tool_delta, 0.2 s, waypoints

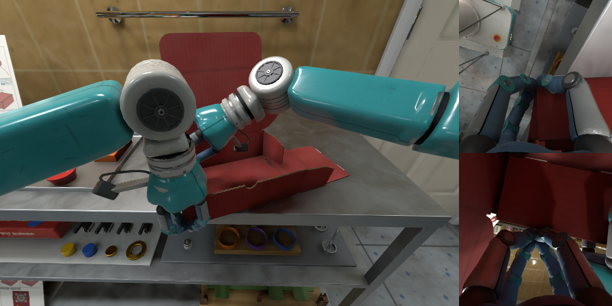R -105 204 293, -83 54 -13, -13 -42 -90, 1, tips 0 -7 123, 6 0 124, 0 7 123, -7 0 124. L -73 280 200, 0 100 1, -89 0 45, 4, tips 0 11 121, 5 0 119, 0 -7 119, -28 0 122. Base. Head 0 34. Camera 1056, 0 57 82, 100 0 0

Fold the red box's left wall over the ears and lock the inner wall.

R503498502501500500499t500505498i495500497m500493497r506500497 L499503498500500500496t500486491i482500487m500519486r522500490 B500500500 E499500
